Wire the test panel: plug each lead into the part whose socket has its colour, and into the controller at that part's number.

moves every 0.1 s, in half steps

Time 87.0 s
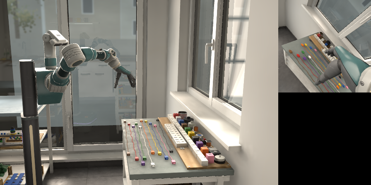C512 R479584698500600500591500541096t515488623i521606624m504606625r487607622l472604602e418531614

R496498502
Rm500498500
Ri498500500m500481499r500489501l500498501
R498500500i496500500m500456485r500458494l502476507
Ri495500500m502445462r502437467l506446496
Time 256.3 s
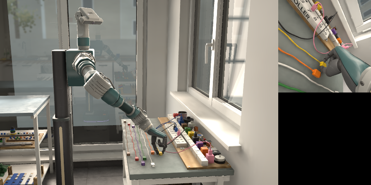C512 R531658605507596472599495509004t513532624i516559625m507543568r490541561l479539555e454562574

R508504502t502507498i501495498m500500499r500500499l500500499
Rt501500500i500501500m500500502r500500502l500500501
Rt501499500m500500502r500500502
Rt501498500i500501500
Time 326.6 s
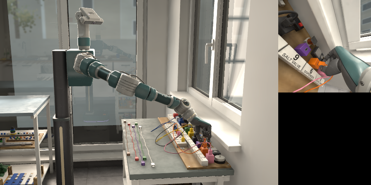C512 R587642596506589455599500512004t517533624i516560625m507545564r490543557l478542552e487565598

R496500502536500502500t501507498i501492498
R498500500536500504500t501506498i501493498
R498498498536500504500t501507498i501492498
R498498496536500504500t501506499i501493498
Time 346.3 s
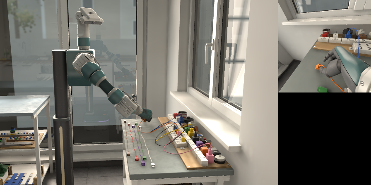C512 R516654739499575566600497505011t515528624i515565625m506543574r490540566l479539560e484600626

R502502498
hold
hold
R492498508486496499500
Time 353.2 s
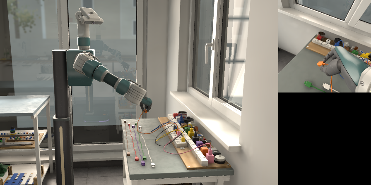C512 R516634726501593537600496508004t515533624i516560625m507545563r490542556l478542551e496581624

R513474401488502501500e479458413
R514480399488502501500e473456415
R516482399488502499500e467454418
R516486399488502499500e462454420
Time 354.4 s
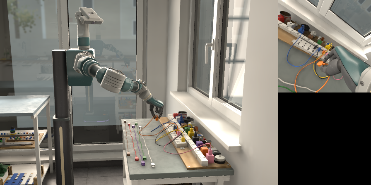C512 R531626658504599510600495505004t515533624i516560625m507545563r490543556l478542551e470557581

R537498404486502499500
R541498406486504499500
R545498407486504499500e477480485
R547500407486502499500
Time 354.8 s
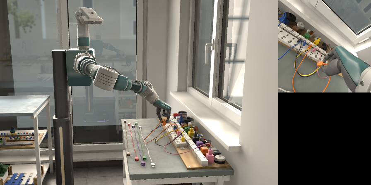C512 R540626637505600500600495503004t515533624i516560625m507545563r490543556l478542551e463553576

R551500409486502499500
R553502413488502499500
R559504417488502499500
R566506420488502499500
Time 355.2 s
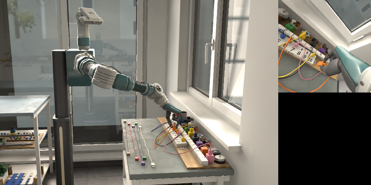C512 R552627617505599491600495502004t515533624i516560625m507545563r490543556l478542551e462552576

R572506426490502499500
R576508430490502499500e539500522
R581512437
R585516445
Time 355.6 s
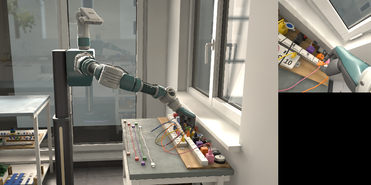C512 R569629601505599485600495501004t515533624i516560625m507545563r490543556l478542551e470553580

R586526459
R581532474
R559536489
R534536498
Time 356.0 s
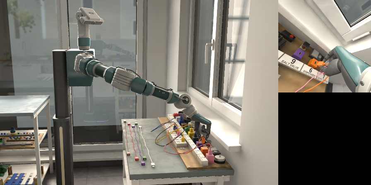C512 R586636594504599484600496501004t515533624i516560625m507545563r490543556l478542551e483558591

R512524501
hold
hold
hold
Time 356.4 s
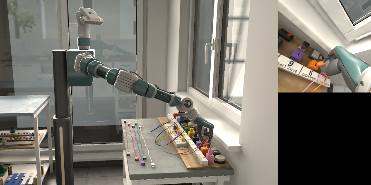C512 R588639593505599484600495501004t515533624i516560625m507545563r490543556l478542551e485560594

hold
hold
R496498506
R494496506
hold
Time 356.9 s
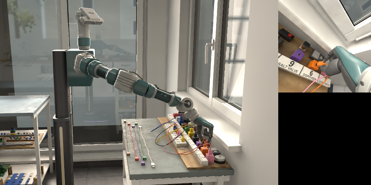C512 R588639594505599484600495501004t515533624i516560625m507545563r490543556l478542551e485560594

hold
hold
R496502506492500498500
R494506508482500499500
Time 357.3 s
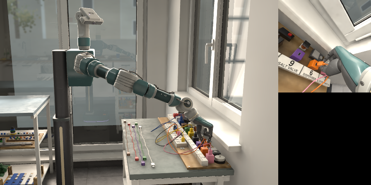C512 R587639594505598482600495501004t515533624i516560625m507545563r490543556l478542551e485560594

R495508510482498499500
R496506508486498499500
R496504504
R496502502t502514496i502487496e506498508
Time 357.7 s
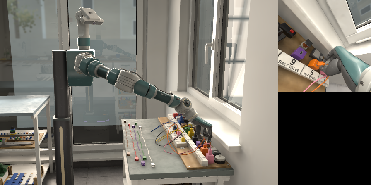C512 R587641595506596472600495503004t515533624i516560625m507545563r490543556l478542551e486560595

hold
hold
hold
R496502504510500501500t502514495i503485495
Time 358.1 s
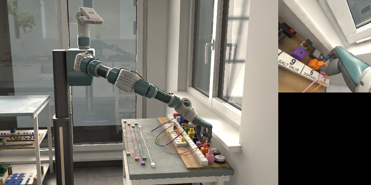C512 R587641595506596472600495503004t515534624i515561625m507545563r490543556l478542551e486560596

R496502506520500501500t502515494i503484494
R496502506524500503500t502516494
R494504506526500503500
R494504504526500503500
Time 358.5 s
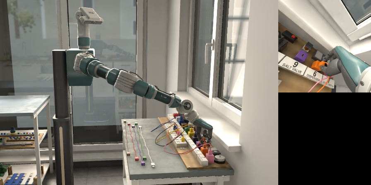C512 R587642596505599491600496502004t515534624i516560625m507545563r490543556l478542551e486561595

R496500500524500501500
R496500500516500501500
R496500498
hold
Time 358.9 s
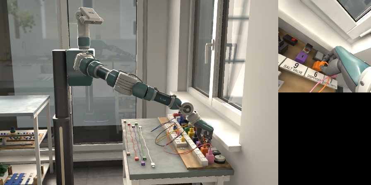C512 R587642596504600500600496501004t515534624i516560625m507545563r490543556l478542551e485563595

hold
hold
hold
R496500500t503517494i502483493
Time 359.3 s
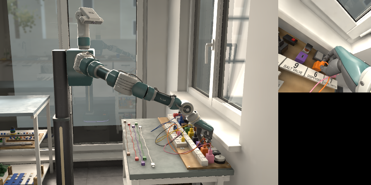C512 R587642595504600500600496501004t515534624i516560625m507545563r490543556l478542551e485563595

Rt504518494i503482493
R496502500500498500500
R496502502500494500500
R496504502500494500500
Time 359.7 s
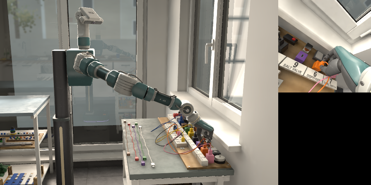C512 R587642595504600500600496504004t516534624i517560625m507545563r490543556l478542551e485564595

hold
R494506502500508500500
R492504504500518498500
R494504504
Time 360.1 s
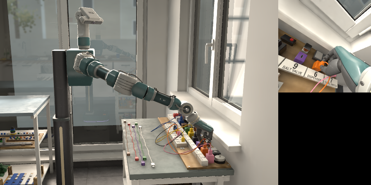C512 R587642595505600500600495497004t515534624i517560625m507545563r490543556l478542551e485563595

R496506504500500500500
R496506502498502502500
R494506502498510502500
R494508504500504500500
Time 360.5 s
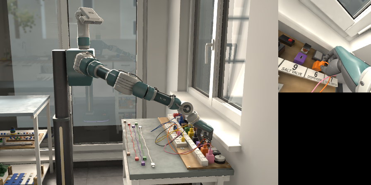C512 R587642595505600500600495494003t515534624i517560625m507545563r490543556l478542551e485563595

R494508502500494500500
R494508502500494500500
hold
hold
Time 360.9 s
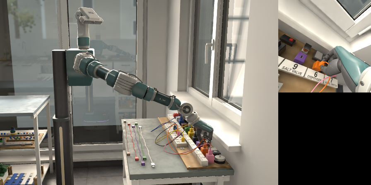C512 R587642595505600500600495497003t515534624i517560625m507545563r490543556l478542551e485564595

R492510502500488500500t506527488i504473487
R492512502500478500500t507532484i505468483
R492514500t507533484
R492516502498502502500i507468483e504502506
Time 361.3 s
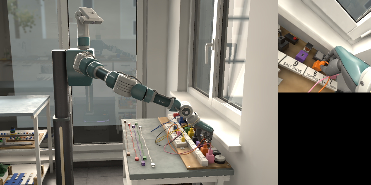C512 R587643595506600501600494506003t516535623i516560625m507545563r490543556l478542551e484566595

R492520504498508502500e506498506
R494520504500506502500
R492522504500502502500
R492524502498498502500
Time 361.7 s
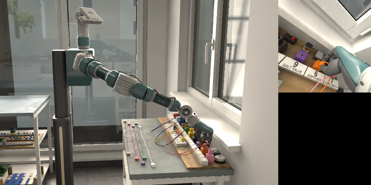C512 R587644595506600501600494502003t516535623i516560625m507545563r490543556l478542551e485565596

R492524502498496502500
Rt504532484i507467483
hold
hold
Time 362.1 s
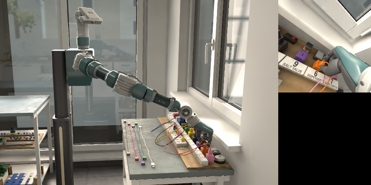C512 R587644595507600500600493503003t516535623i516560625m507545563r490543556l478542551e485565596

R494510504
R498498504
R498494504
R496492504
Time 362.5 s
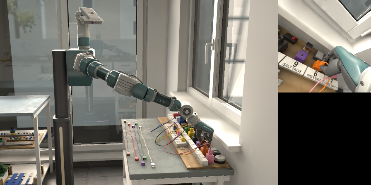C512 R587643595505600500600495504003t516534623i516559625m507545563r490543556l478542551e485564596

hold
hold
hold
R498496504
R498500504t503526489i505475488
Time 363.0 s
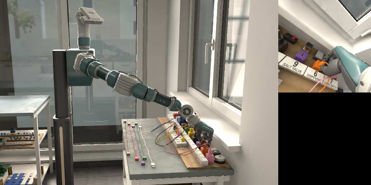C512 R587643595505600500600495504003t516534623i516559625m507545563r490543556l478542551e485564595

Rt501509497i502491497
Rt500499500i500501500
Rt500499500i500501500
Rt500499500i499502500
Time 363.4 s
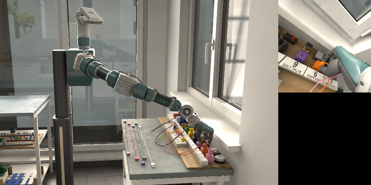C512 R587643595505600500600495504007t515531624i516561625m507545563r490543556l478542551e485564596

Rt500499500i499502500
Rt501499500i500503500
Rt501499499i500501500
R496494504
R492474506
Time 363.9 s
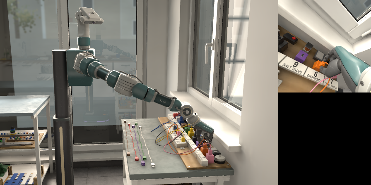C512 R587644595505600500600495504009t516530623i515563625m507545563r490543556l478542551e485564596

R487452515
R472440534t500499501i500501500m500500502r500499502l500499501
R455442555t499499501m500499507r500498506l501498505
R442452569506500500500i500502500m500499505r500499504l500499503e466460462
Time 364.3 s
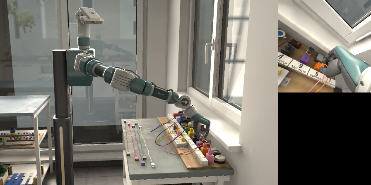C512 R583633602505600500600495504011t516529624i515564625m507545565r490542558l478541553e480556588

R436466578510500501500m499499507r500497504l501498505
R434478582514500503500m499499505r500498504l500500503
R434486582516500503500m499500505
R434490582518500501500l500500502
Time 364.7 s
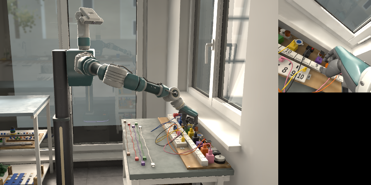C512 R570627619505599509600495503011t515528624i516566625m506543572r490539564l478540557e472552582

R434492582518500501500r500500502
R434494580520500501500m500500501
R434494582520498501500r500501501
R434498582520498503500r500501501l501499501e483504491
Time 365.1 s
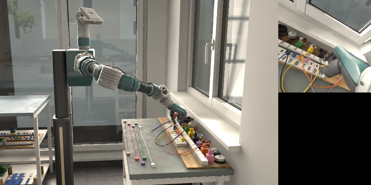C512 R558626634505598521600494502011t515528624i516566625m506543574r490539565l478540559e467553578

R434500582520500503500e490504495
R434502580520500501500
R434502580522500501500
R434504580522498503500
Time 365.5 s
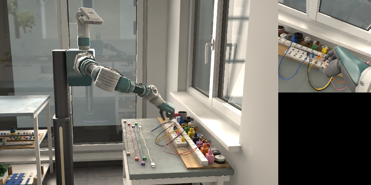C512 R543626654504593537600495502011t515528624i516566625m506543574r490540566l479539560e464556577

R434506582520498503500
R436508582520500501500
R436510582520500501500
R434514580520500501500e505536512
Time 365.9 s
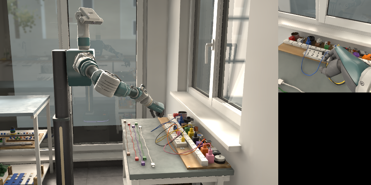C512 R531627669503587549600496502011t515528624i516566625m506543574r490540566l479539560e464562579

R434516580520500501500e509538516
R436522580518500501500e507552520
R438530578516500501500e505564526
R440540573516500501500e500570530
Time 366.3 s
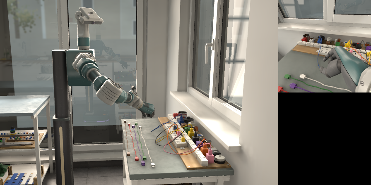C512 R516632688502579561600496502011t515528624i516566625m506543574r490540566l479539560e466574584

R446552567514500499500e496572534
R457568552
R472576538502498500500
R485568521
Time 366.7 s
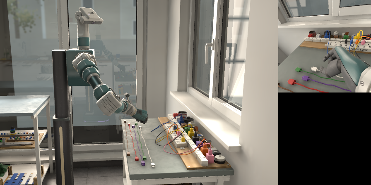C512 R507646700501575566600496502011t515528624i516566625m506543574r490540566l479539560e465588591

R492552508500500500500
R494528502
R498510500
hold
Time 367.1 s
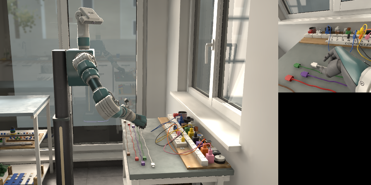C512 R506654700501575566600496502011t515528624i516566625m506543574r490540566l479539560e463593593

hold
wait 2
R498498500
R500498500
hold
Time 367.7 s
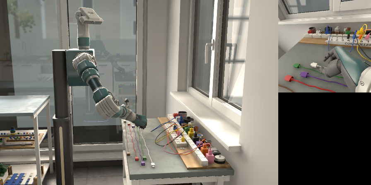C512 R506653700501575566600496502011t515528624i516566625m506543574r490540566l479539560e463593593

hold
hold
R499502516
R500508532
R500520536500502500500e512522527
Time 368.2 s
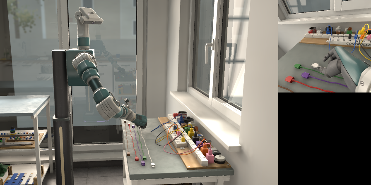C512 R506654702501575566600496502011t515528624i516566625m506543574r490540566l479539560e464595595

R500528528
R497528514
R496522504
R496512502
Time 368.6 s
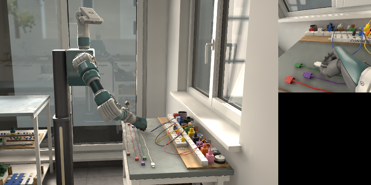C512 R506660707502575566600497501011t516529624i516566625m506543574r490540566l479539560e465599599

R494506504
R492504506t498499501
R492504508
R495504510t497497501
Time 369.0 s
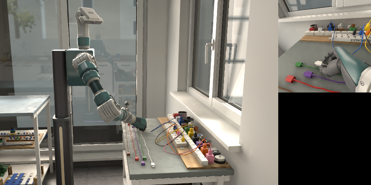C512 R506660707502575566600497501009t517531624i516566625m506543574r490540566l479539560e464599600

R497504512t497496501
Rt496495501
Rt496495501
R498504502t497500500i500498500
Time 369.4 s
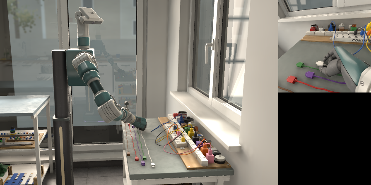C512 R506660709502575566600497501009t517530624i516566625m506543574r490540566l479539560e465600601

Rt498503500i500496500
hold
Rt498504500i500496500
Rt498504500i500496500
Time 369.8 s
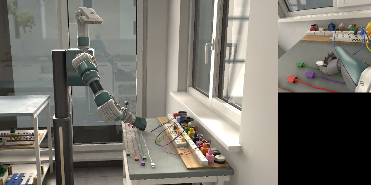C512 R506660709501575566600497501005t517532625i516562626m506543574r490540566l479539560e465600601

Rt498502499i500497499
Rt499507498i501493498m500500498r500500498l500501498
Rt499511496i502489496m500500497r500500497l500500497
Rt499512496m500500497r500500497
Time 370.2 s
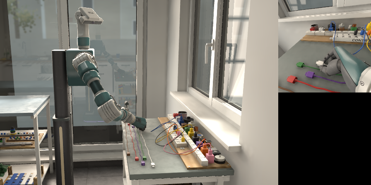C512 R506660709501575566600497501004t518533624i516560625m506544572r490540564l479539557e465600601

Rt499513496i502489496m500500497r500500497l501500497
Rm500500497r500500497
Rm500500497r500500497l501501498
Rt498512496m500500497r500500497l500500498
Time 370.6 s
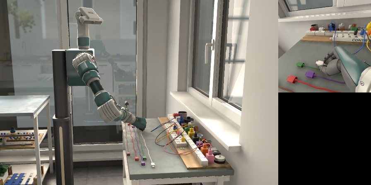C512 R506660709501575566600497501004t518534624i516560625m506544568r490540561l479540555e465600601

R498498502t498513496i501487496m500500497l500500498
R500478502t499515495m500500497r500501497l500500498
R502454502498500498500t499513496i502488496m500500497l500501498
R506432502488500499500t500508498i501493498m500500497e540462494
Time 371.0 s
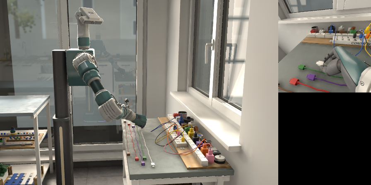C512 R506654709502576565600496501003t516534624i516561625m506544565r490541557l479540552e466598600

R510422503476500499500t500506498i501494498m500501498r499501499l500501499
R516424505468498500500i501493498r499502499l500501500
R522434505464498498500t501509498i501491498
R530444502462498498500t501510497i501490497l500501500
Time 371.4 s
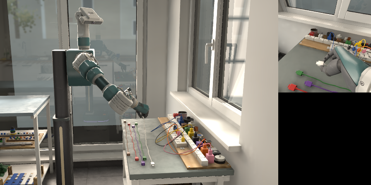C512 R511639709503589546600496502004t516534624i515561625m506545563r490542557l478541552e478590604

R536454502462498498500t501509498i501491498r500501499e564456539
R542464500464498498500t501507498i501493498l500500499e560454543
R546470499464498498500t501506498i501494498
R546478499464498500500
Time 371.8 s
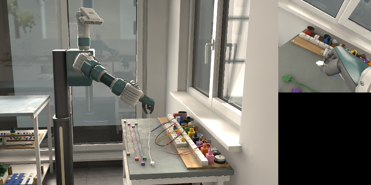C512 R521632708502598521600496505004t517534624i515561625m506545563r490543556l478542551e491581613

R548482501464498498500m500500501r500500501l501500501
R550486501464498498500
R550490499462498498500
R550494499462500498500
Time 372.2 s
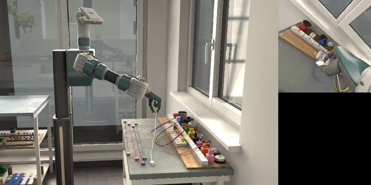C512 R530630707502600498600498507004t517534624i515561625m506545564r490543557l478542552e499575624

R552498499464500498500e529468554
R554500499464498498500e525470555
R558502497464498498500t500507498i501493498
R560508497464498498500t500508498i501491497
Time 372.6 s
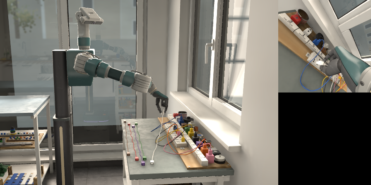C512 R544630705503595468600500509004t517534624i515561625m506545564r490543557l478542552e504569636

R562516497466498496500t501510498i502489497m500500499r500500499
R560534497474498497500t501512496i502488496l500500499
R554548495484500499500t501513496i502487496
R534552496492500498500t501515495i502485495
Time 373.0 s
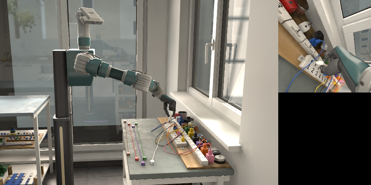C512 R557638703503588453600501509004t517534624i515561625m506545563r490543556l478542551e505570647

R514548499e495518518
R502528500
R498510500t501509497i502490497
Rt500505498i501494498
